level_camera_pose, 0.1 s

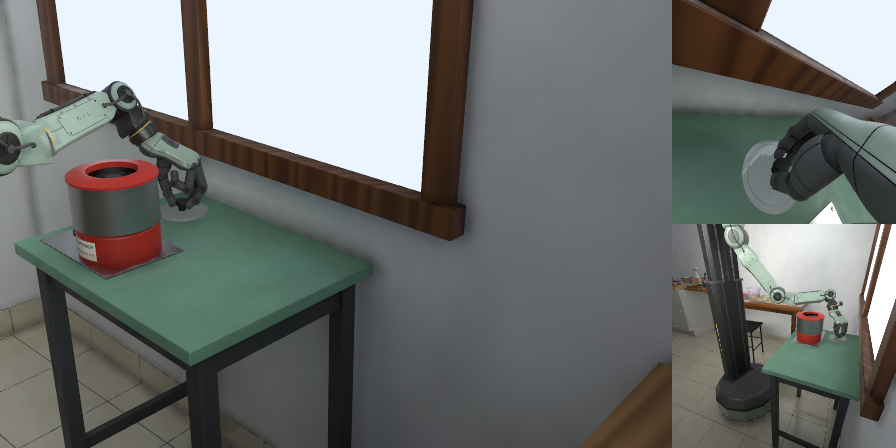R -342 609 1572, 0 100 1, 100 0 3, 19, tips 19 34 149, 31 72 150, 8 72 150, -13 50 69. Base. Camera 665, 1 39 92, 100 -1 0
R415652643500600501600500503019t500500500i500500500m500500500r500500500 B500500500

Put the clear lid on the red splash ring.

R415640643500600500600500503005t501512497i499494498m500496498r500501498
